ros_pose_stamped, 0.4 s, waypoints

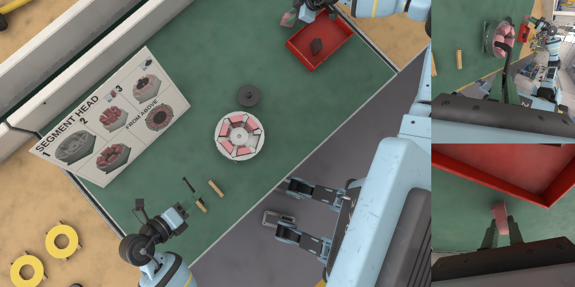R 379 -663 46, 37 3 -93, -10 100 0, 20. L 501 20 213, -46 -74 -50, -30 -40 87, 7. Base. Camera 470 -53 1042, 3 -10 -99, -96 -30 0
right_pose: {position: {x: 0.3791, y: -0.6630, z: 0.0462}, orientation: {x: -0.049, y: 0.981, z: 0.008, w: 0.189}}
right_gripper: {position: 0.0196}
left_pose: {position: {x: 0.5006, y: 0.0204, z: 0.2126}, orientation: {x: 0.828, y: -0.253, z: -0.127, w: 0.483}}
left_gripper: {position: 0.0068}
base: {forward: 0.0000, left: 0.0000, turn_left: 0.000}

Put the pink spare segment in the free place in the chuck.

right_pose: {position: {x: 0.3791, y: -0.6630, z: 0.0582}, orientation: {x: -0.049, y: 0.981, z: 0.008, w: 0.190}}
right_gripper: {position: 0.0003}
left_pose: {position: {x: 0.5004, y: 0.0205, z: 0.2125}, orientation: {x: 0.828, y: -0.253, z: -0.127, w: 0.484}}
left_gripper: {position: 0.0000}
base: {forward: 0.0000, left: 0.0003, turn_left: 0.000}
